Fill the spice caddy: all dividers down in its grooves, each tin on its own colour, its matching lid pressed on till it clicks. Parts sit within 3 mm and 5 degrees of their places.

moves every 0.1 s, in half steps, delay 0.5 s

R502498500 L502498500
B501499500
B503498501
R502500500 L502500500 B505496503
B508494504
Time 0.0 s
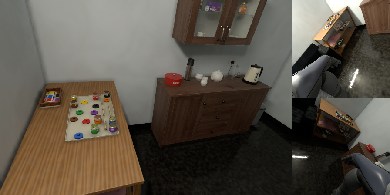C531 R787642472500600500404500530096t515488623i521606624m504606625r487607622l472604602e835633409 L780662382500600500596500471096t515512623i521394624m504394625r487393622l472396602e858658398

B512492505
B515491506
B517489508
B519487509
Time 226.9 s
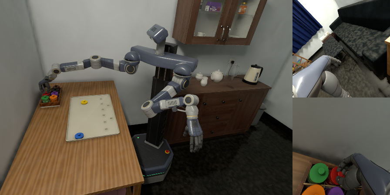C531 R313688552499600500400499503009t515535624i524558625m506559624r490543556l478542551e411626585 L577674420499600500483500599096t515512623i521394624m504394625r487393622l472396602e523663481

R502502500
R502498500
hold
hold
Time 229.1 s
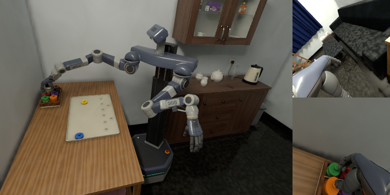C531 R330680535497600500400497499031t515524624i524570625m507570625r490541563l478540557e413614591 L577674420500600500483500599096t515512623i521394624m504394625r487393622l472396602e523663481

R580510422499494504500e493498459
R580510422500494502500e493498451
R581512420500494502500e493504443
R581512420499494504500e494508437
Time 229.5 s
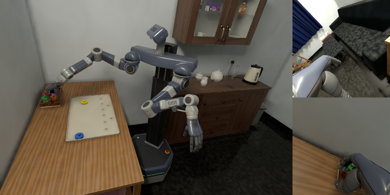C531 R347683517494600500400494494031t515524624i524570625m507570625r490541565l479540559e413611587 L577674420500600500483500599096t515512623i521394624m504394625r487393622l472396602e523663481

R580512422499494504500e497508436
R580510422499494504500e500508430
R580510422499494504500e504514423
R579512420499494504500e508516422
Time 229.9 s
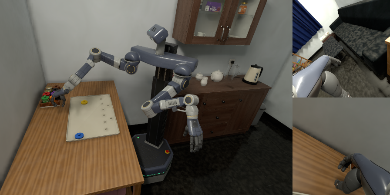C531 R364685500491600499401491490031t515524624i524570625m507570625r490541566l479540559e411610577 L577674420500600500483500599096t515512623i521394624m504394625r487393622l472396602e523663481

R579512420499494504500e514518417
R580512422499494504500e517522418
R580510424499494504500e524522415
R575512425499494504500e530522417
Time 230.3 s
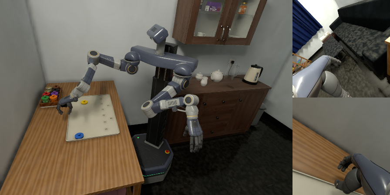C531 R382688483488599498402488485031t515524624i524570625m507570625r490541566l479540559e411612562 L577674420500600500483500599096t515512623i521394624m504394625r487393622l472396602e523664481

R570514432499494504500e532522425
R553518449e528524443
R535518467500498502500e522520460
R518512486
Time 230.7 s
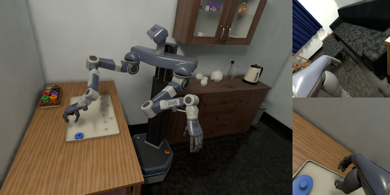C531 R399691466485599497403485481031t515524624i524570625m507570625r490541566l479540559e416616545 L577674420500600500483500599096t515512623i521394624m504394625r487393622l472396602e523663481

hold
hold
hold
hold
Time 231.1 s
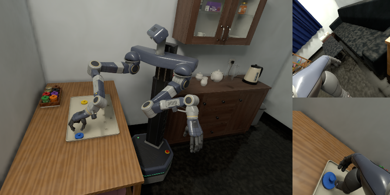C531 R411695454483598496404483478031t515524624i524570625m507570625r490541566l479540559e422620532 L577674420499600500483499599096t515512623i521394624m504394625r487393622l472396602e523664481

hold
hold
R499500504
hold
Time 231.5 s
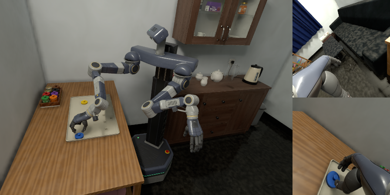C531 R411695453483598496404482478031t515524624i524570625m507570625r490541566l479540559e422621531 L577674420499600500483499599096t515512623i521394624m504394625r487393622l472396602e523663481

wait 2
R503512503t500505500i500496500m500496500
R503526503
R501530502500498500500i500496500m500496500
R501524502t500504500i500495500m500496500
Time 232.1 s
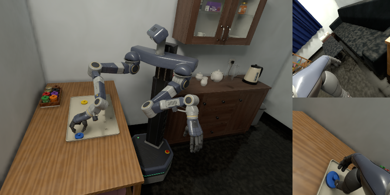C531 R411696454483598496404482478031t515524624i524570625m507570625r490541566l479540559e422621531 L577674420500600500483499599096t515512623i521394624m504394625r487393622l472396602e523663481

R501512502500500500500t500504500m500496500
Rt500504500i500495500m500496500
Rt500504500i500495500m500496500
Rt500504500i500495500m500496500
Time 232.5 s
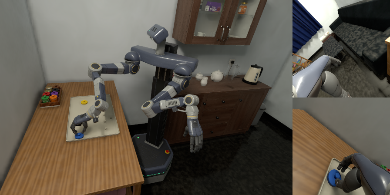C531 R411700454483598496404483477023t515528624i524566625m507566625r490541566l479540559e422624531 L577674420499600500483499599096t515512623i521394624m504394625r487393622l472396602e523663481

Rt500499500i499495500m500496500
Rt501503499i499498500m500499500
Rt501510497i499496498m499497498r500500498l500500499
R500496502t502518494i499495497m499495497r500500497l500500497
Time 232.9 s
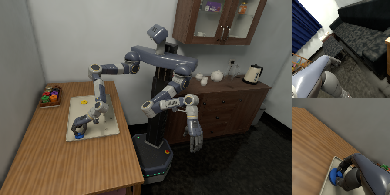C531 R411702454483598496404483477014t515532624i524561625m507562625r490541566l479540559e422625531 L577674420499600500483499599096t515512623i521394624m504394625r487393622l472396602e523663481

R496478507t502518494i498493497m499494497e500482502
R488458516i498492497m500493497r500500497
R468450538r500500497l501501498
R449454560l501501498
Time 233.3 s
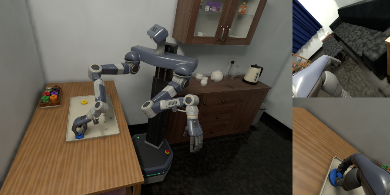C531 R411702454483598496404483477012t515532624i524558626m507560625r490541565l479540559e422625531 L577674420499600500483499599096t515512623i521394624m504394625r487393622l472396602e523663481

R437468575r500500497l501501498e467470577
R432476578l500500498e473470580
R430480580r500501497l500500498e478474583
R429482582e484480585
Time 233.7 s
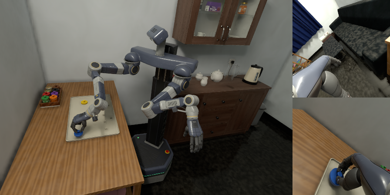C531 R408695457483598496404482477010t515535624i524559625m506560625r490541562l479540556e419619536 L577674420499600501483499599096t515512623i521394624m504394625r487393622l472396602e523664481

R430480580l500501498
R432480580t501515495r499501498e490506592
R432480580
R431482582
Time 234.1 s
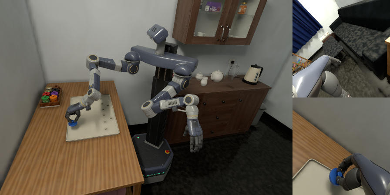C531 R393689474483599496404483477010t515534624i524559625m506560625r490541559l479541553e413613554 L577674420500600500483500599096t515512623i521394624m504394625r487393622l472396602e523664481

R432480580e510488572
R432480580e513484565
R430480580e515488559
R430480580e516490553
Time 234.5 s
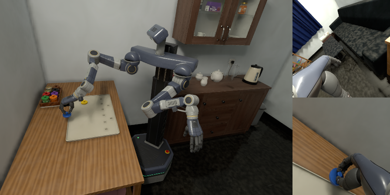C531 R377685491483599496404483477010t515534624i524559625m506560625r490542556l478542551e411612574 L577674420500600500483499599096t515512623i521394624m504394625r487393622l472396602e523664481

R432478580e517494549
R432480580e515500543
R432480580e514500536
R432482580e512502529
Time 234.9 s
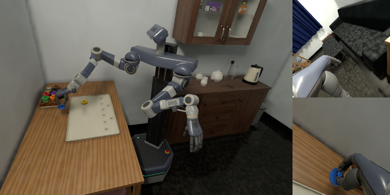C531 R361681509484599496404483477010t515534624i524559625m506560625r490542556l478542551e413609590 L577674420500600500483499599096t515512623i521394624m504394625r487393622l472396602e523663481

R432486580e509510525
R432492580e505522522
R431494582e502528517
R432496580e496534507
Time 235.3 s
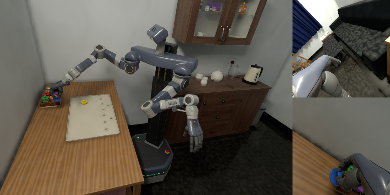C531 R345677526484599496404483477009t515535624i524558625m506560625r490542556l478542551e417608600 L577674420500600500483500599096t515512623i521394624m504394625r487393622l472396602e523663481

R431498582e494538501
R432500580
R437510574
R445524565
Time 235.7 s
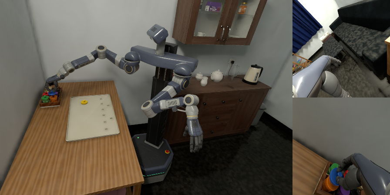C531 R329676544484599496404483477009t515535624i524558625m506560625r490542556l478542551e418612605 L577674420500600500483500599096t515512623i521394624m504394625r487393622l472396602e523663481

R465534543
R487538520
R499522506
hold
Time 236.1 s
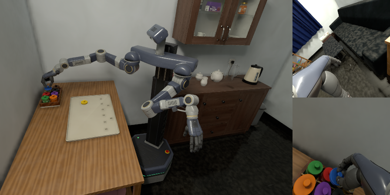C531 R315676559484599496404483478009t515535624i524558625m506560625r490542556l478542551e417619605 L577674420500600500483500599096t515512623i521394624m504394625r487393622l472396602e523663481

R504496501
hold
hold
hold
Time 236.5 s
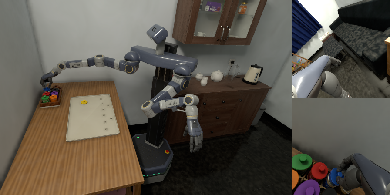C531 R308684566484599496404484477009t515535624i524558625m506560625r490542556l478542551e415629600 L577674420500600500483500599096t515512623i521394624m504394625r487393622l472396602e523663481

R504496499
hold
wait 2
R504506501
R504514501500500502500
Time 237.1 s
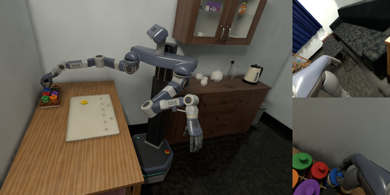C531 R308684566484599496404483477009t515535624i524558625m506560625r490542556l478542551e415629600 L577674420500600500483500599096t515512623i521394624m504394625r487393622l472396602e523663481

R504522501t500515495i499494498r500501500
R504524501e496508493
R502526500
R504534501t500513496i498493498m499491496
R504536501
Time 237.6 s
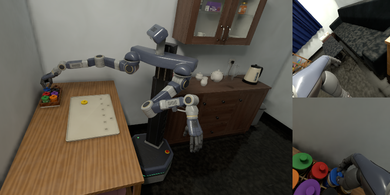C531 R308685566483599496404483477009t515535624i524558625m506560625r490542556l478542551e415630601 L577674420500600500483500599096t515512623i521394624m504394625r487393622l472396602e523663481

R502532500t502514495i498492497m500492497
R501516502
R501500502
R501496502
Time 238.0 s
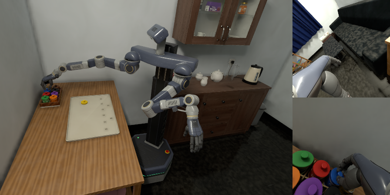C531 R308688566481598496404481478009t514536623i524558625m506561625r490543556l478542551e415631600 L578674420499600500483499599096t515512623i521394624m504394625r487393622l472396602e523663482

hold
R504498501
hold
R504498501
